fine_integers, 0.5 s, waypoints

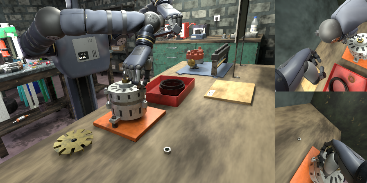R 583 -17 144, 0 1 -100, 32 -95 0, 0, tips 18 36 105, 21 56 109, 7 45 63, -10 41 57, -22 41 51. L 515 183 273, 1 0 -100, -97 26 -1, 6, tips 18 -32 106, 18 -62 108, 7 -44 74, -10 -40 66, -21 -39 60. Camera 1002 -344 345, -75 55 -37, 61 78 -9
58280,-1689,14353,-30960,-5045,-90,0,1759,3625,10537,2131,5646,10880,666,4489,6277,-992,4114,5668,-2165,4083,5141,51469,18259,27274,-19094,24887,-67,616,1805,-3199,10650,1784,-6249,10787,666,-4380,7381,-988,-4042,6598,-2150,-3897,5976

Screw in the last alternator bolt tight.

58363,-1728,14252,-26062,-17518,-42,566,1592,3180,10629,2139,6007,10847,664,4491,6268,-1039,4096,5710,-2165,3983,5243,51456,18229,27320,-19095,24882,-74,563,1842,-3186,10652,1784,-6239,10778,664,-4363,7349,-990,-4042,6603,-2110,-3905,5952
